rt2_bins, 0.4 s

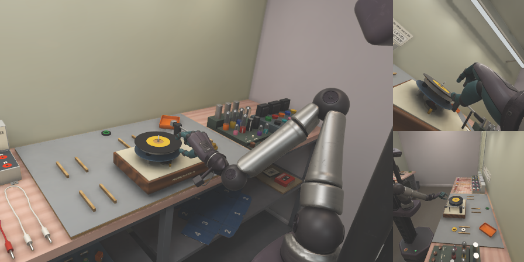R 552 51 176, 89 -5 -44, 45 10 89, 18, tips 15 24 124, 15 70 125, 6 43 74, -10 40 66, -21 39 60. Base. Camera -126 645 637, 65 -64 -41, -66 -74 11

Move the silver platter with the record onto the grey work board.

0 135 130 110 127 118 130 207 128 128 128 128 128 128 128 128 128 128 128 128 128 128 128 128 128 128
